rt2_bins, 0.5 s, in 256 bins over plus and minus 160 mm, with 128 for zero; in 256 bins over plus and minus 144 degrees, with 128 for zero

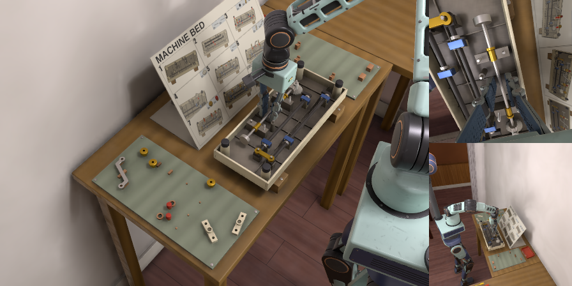R 385 -207 72, 0 -1 -100, 97 -25 0, 21. Base. Camera 160 663 1093, 25 -56 -79, -92 -40 -1

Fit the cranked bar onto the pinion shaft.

0 138 138 151 128 128 131 216 128 128 128
